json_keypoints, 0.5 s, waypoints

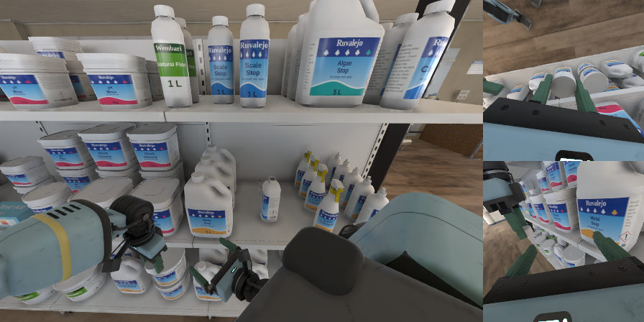R 404 -205 132, 98 14 -12, 15 -99 1, 110. L 497 -69 132, 0 1 -100, 94 35 0, 43. Camera 107 -63 627, 64 -61 -46, -69 -73 0
{"right": {"points": [286.3, -222.3, 145.9, 394.7, -140.8, 131.0, 413.6, -269.5, 132.1]}, "left": {"points": [497.7, -69.5, 251.6, 526.6, -57.5, 131.5, 467.5, -79.8, 131.7]}}

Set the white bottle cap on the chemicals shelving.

{"right": {"points": [318.1, -135.9, 149.9, 406.5, -33.5, 132.6, 452.0, -155.2, 132.1]}, "left": {"points": [497.5, -69.6, 251.9, 520.9, -59.7, 131.8, 473.0, -77.8, 131.9]}}
